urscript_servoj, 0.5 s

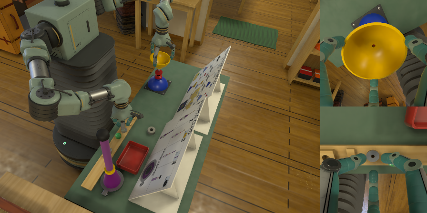R joints 91 49 -107 113 -122 89 -22, 449 -242 44, 0 0 -100, -49 -87 0, 31, tips 0 -23 146, 20 12 147, -20 12 147. L joints 106 34 -98 107 -110 106 -51, 466 141 200, 0 0 -100, 0 -100 0, 109, tips 0 65 147, 53 -30 147, -53 -30 147. Torso joints 294. Base. Camera 810 -808 915, -21 64 -74, 92 38 7
servoj([1.5943, 0.8465, -1.8638, 1.9726, -2.1326, 1.5618, -0.3783]) # right
rq_move(200) # right
set_thumb([0.000, -0.023, 0.146]) # right
set_index([0.020, 0.012, 0.147]) # right
set_middle([-0.020, 0.012, 0.147]) # right
servoj([1.8556, 0.5958, -1.7079, 1.8757, -1.9268, 1.8438, -0.8936]) # left
rq_move(60) # left
set_thumb([0.000, 0.065, 0.147]) # left
set_index([0.053, -0.030, 0.147]) # left
set_middle([-0.053, -0.030, 0.147]) # left
set_torso([0.294])
set_base([0.000, 0.000, 0.0000])

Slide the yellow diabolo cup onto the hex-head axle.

servoj([1.5946, 0.8420, -1.8620, 1.9717, -2.1319, 1.5638, -0.3742]) # right
set_middle([-0.020, 0.012, 0.146]) # right
servoj([1.8558, 0.5997, -1.7093, 1.8747, -1.9271, 1.8433, -0.8984]) # left
rq_move(87) # left
set_thumb([0.000, 0.061, 0.147]) # left
set_index([0.048, -0.027, 0.147]) # left
set_middle([-0.047, -0.025, 0.148]) # left
set_base([0.000, 0.000, -0.0001])
